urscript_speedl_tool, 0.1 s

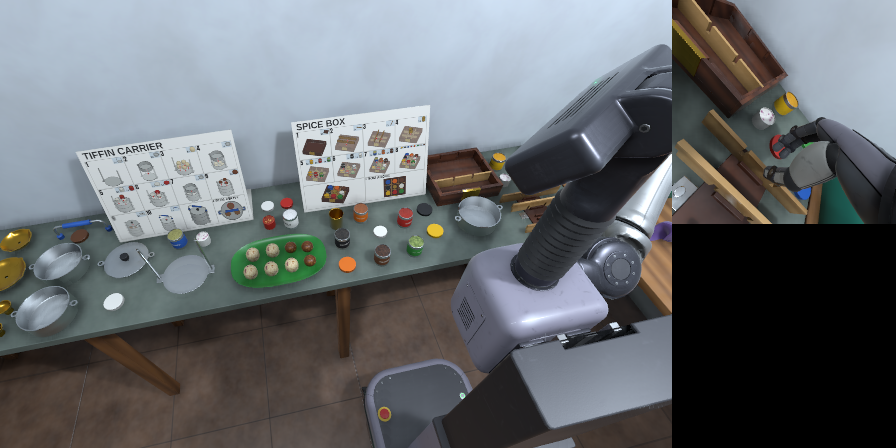R 622 841 829, 0 100 0, -21 0 98, 20, tips 13 23 105, 20 55 105, 6 56 106, -8 34 55. Base. Camera 916, -2 78 62, 100 2 0

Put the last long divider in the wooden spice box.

speedl(in_tool([0.000, 0.000, 0.000, 0.00, 0.00, 0.00]), a=5)
rq_move(194)
set_thumb([0.000, 0.000, 0.000])
set_index([0.000, 0.000, 0.000])
set_middle([0.000, 0.000, 0.000])
set_ring([0.000, 0.000, 0.000])
set_base([0.000, 0.000, 0.00])
